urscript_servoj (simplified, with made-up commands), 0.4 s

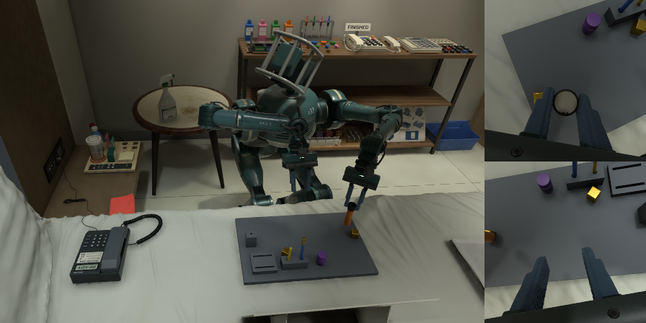R joints 128 39 -107 106 93 -80 -108, 502 -159 767, 47 -5 -88, -11 -99 0, 40. L joints 110 15 -98 68 105 -67 8, 599 -9 737, 32 -34 -88, -72 -70 0, 27. Torso joints 13. Base. Camera 1321 -668 1547, -76 27 -59, 31 95 4
right: servoj([2.2365, 0.6767, -1.8676, 1.8586, 1.6297, -1.4007, -1.8911])
right: rq_move(163)
left: servoj([1.9157, 0.2580, -1.7023, 1.1953, 1.8343, -1.1703, 0.1382])
left: rq_move(192)
set_torso([0.013])
set_base([0.000, 0.000, 0.0000])

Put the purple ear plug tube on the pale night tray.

right: servoj([2.0935, 0.5044, -1.9491, 1.5811, 1.5366, -1.3174, -1.8272])
left: servoj([1.9776, 0.5458, -1.6219, 1.5867, 1.8990, -1.2356, 0.0586])
left: rq_move(199)
set_torso([0.014])
set_base([0.000, 0.000, 0.0002])
